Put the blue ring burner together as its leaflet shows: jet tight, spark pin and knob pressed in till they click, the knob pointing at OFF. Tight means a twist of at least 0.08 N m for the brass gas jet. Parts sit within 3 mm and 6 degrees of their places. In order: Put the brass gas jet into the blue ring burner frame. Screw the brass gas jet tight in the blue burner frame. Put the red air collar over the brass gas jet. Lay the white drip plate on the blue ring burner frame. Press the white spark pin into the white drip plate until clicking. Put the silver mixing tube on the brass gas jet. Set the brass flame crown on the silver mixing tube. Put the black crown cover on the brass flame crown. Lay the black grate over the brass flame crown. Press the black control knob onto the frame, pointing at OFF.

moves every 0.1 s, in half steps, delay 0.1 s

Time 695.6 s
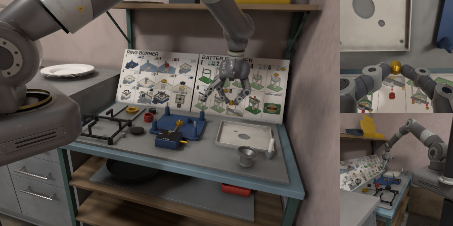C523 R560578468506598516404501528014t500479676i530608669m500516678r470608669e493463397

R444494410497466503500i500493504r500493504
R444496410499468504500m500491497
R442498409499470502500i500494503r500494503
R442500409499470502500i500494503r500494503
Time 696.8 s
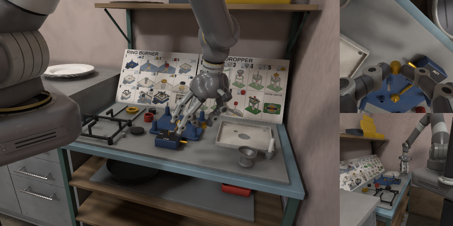C523 R528582418495599516405501468014t500479675i530594676m500516678r470594676e482445356

R490526491t500504499i500503499m500494498r500503499e520518475
R494528492t500503500i500508497m500496499r500508497e520520477
R496528493i500510495r500510495e519522479
R497528495t500503499i500509495r500509495e520524481
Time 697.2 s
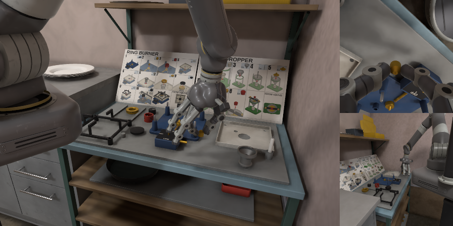C523 R526588416494598516405500468015t500478676i530601673m500516678r470601673e486450351

R499528498i500507496r500507496e522524484
R500530500i500505497r500505497e521522492
R500530500
R499530502
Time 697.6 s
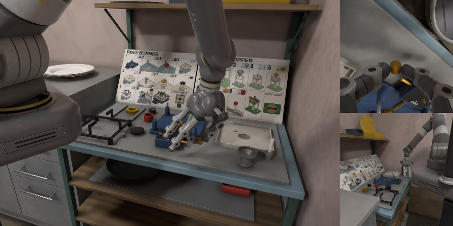C523 R526595416494598516405499468015t500479676i530608669m500517678r470608669e491455350

R499530502501500498500i500502499r500502499
R500530500
R500528500
R500526500
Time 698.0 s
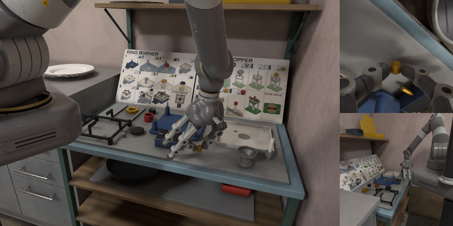C523 R526602416495598517405500468015t500479676i530611668m500517678r470611668e494459351

R501522498
R500512500
hold
hold
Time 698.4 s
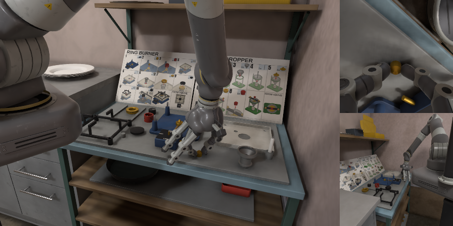C523 R526605416495598517405500468014t500479676i530610668m500516678r470610668e496460352

Rt500502499m500497498
Rt500501500m500499500
Rt500499500m500501500
Rt500498500m500502500
Rt500496500m500503500
Rt500495500m500505500
Rt500490500i500507495m500511500r500507495
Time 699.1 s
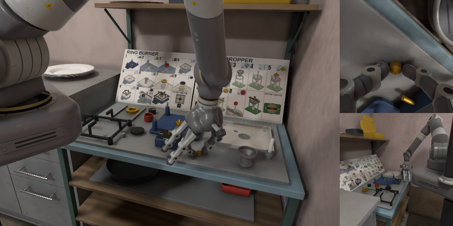C523 R526605416495598516405500468023t500475676i530611668m500521678r470611668e496460352

Rt500490500i500510492m500512500r500510492
Rt500491500i500511492m500510500r500511492
Rt500494500i500508494r500508494
R500498500t500501500i500505495m500501500r500505495
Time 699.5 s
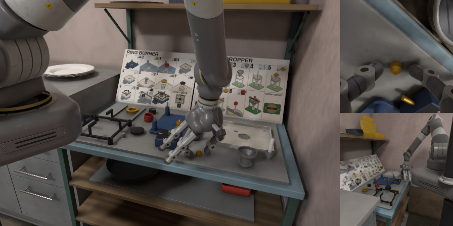C523 R526605416495598516405500468042t500466676i530623659m500531678r470623659e496460352

R500486500t500507499i500500499m500490498r500500499
R500472500t500517496i500497503m500476492r500497503
R500466500t500523492i500496503m500465486r500496503
R500468500t500498501i500505496m500507503r500505496
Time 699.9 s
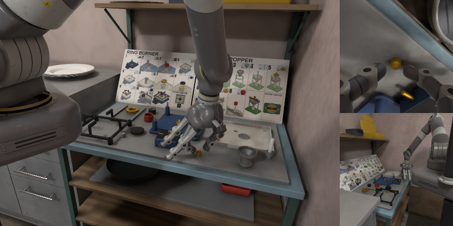C523 R526600416495598517405501468006t500480672i530618663m500509671r470618663e493457351

R500480500i500506494r500506494
hold
Ri500503497r500503497
hold
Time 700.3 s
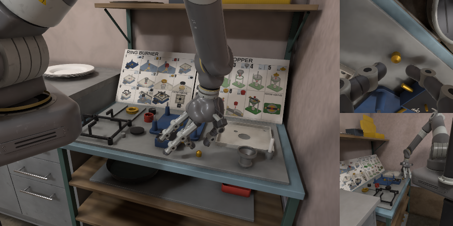C523 R526597416495598516405500468032t500471675i530624657m500527678r470624657e492456350

hold
R500494500494500498500
R499486502489500497500
R498478506481500494500
R499476504475500493500
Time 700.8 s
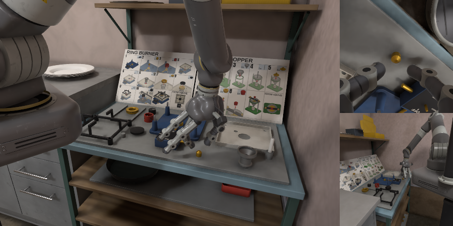C523 R526595416497600508405500468033t500471675i530625657m500527678r470625657e489452357

R501492504481500494500
R501510502
R501512498
hold
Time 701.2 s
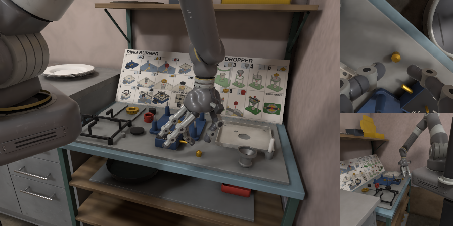C523 R526595416499600500405499468033t500471676i530625657m500527678r470625657e489451364

R498500501
hold
hold
hold
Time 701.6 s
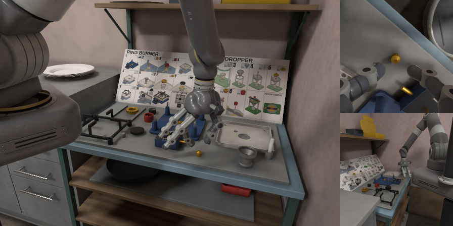C523 R526595416500600500405500468033t500471676i530625657m500527678r470625657e489451364

R502512501
R502526501
R502538501
R501540498
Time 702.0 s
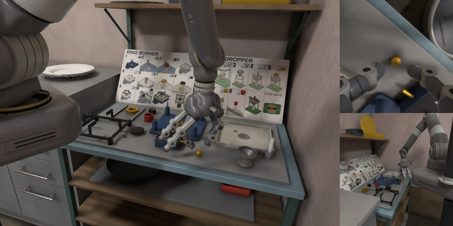C523 R526599417499600500405499468033t500471676i530625657m500527678r470625657e492454365

R500534500
R500522500501500498500
hold
R500502500
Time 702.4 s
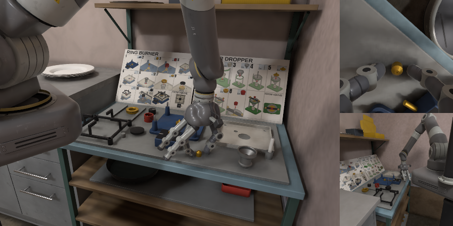C523 R526605416500600500405500468033t500471675i530625657m500527678r470625657e494457367

hold
hold
Rt500504500m500495500
hold
Rt500504500m500495500
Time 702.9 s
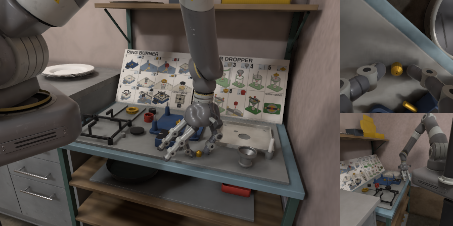C523 R526605416500600500405500468028t500473675i530625657m500525678r470625657e494457367

Rt500504500m500495500
Rt500504500m500495500
Rt500504500m500495500
Rt500504500m500495500
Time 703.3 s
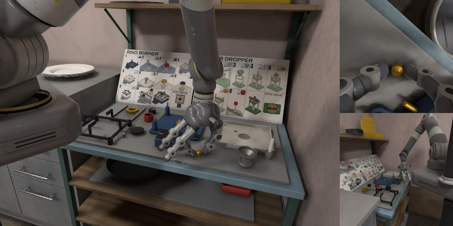C523 R527605417500600500405500468019t500477675i530625657m500519678r470625657e494457367

Rt500504500m500495500
Rt500504500m500499500
Rt500504499i500499501m500493498r500499501
Rt500512495i500495504m500479491r500495504
Rt500520491i500493506m500467483r500493506
R498494499t500522489i500492506m500466481r500492506
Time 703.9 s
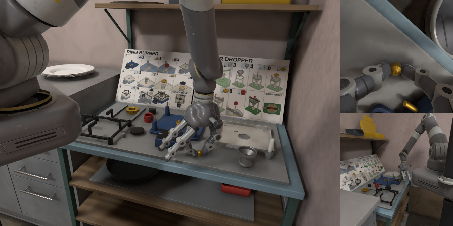C523 R527605417500600500405500468013t500480675i530622659m500516678r470622659e494457367

R498482499t500523490i500492506m500465481r500492506
R500472500i500492506r500492506
R500470500i500492505r500492505
R500478500i500492505r500492505
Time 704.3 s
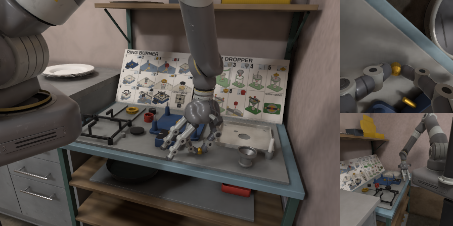C523 R526600416500600500405500468011t500481675i530611667m500516677r470611667e491454365

R500490500i500492505r500492505
Ri500492504r500492504
Ri500492504r500492504
Ri500493504r500493504
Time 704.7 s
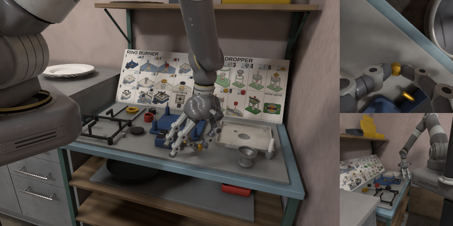C523 R526599416500600500405500468011t500481675i530601673m500516677r470601673e491453365

Ri500489505r500489505
Ri500490504r500490504
Ri500490503r500490503
Ri500492502r500492502
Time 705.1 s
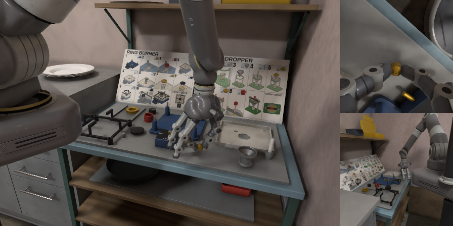C523 R526599416500600500405500468011t500481675i530589678m500516677r470589678e491453365

Ri500492502r500492502
Ri500493502r500493502
Ri500493501r500493501
hold
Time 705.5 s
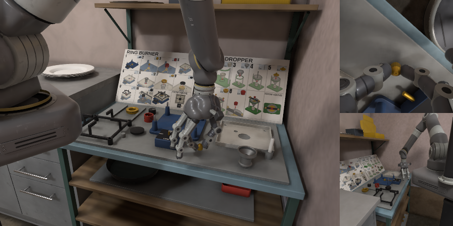C523 R526599416500600500405500468011t500481675i530580680m500516677r470580680e491453365

hold
hold
R500486500
R500468500
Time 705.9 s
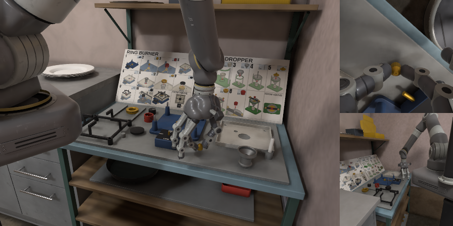C523 R527598417500600500405500468011t500481675i530577680m500516677r470577680e490452365

R498444501
R497428510
R490434534500498500500
R483452562499494502500
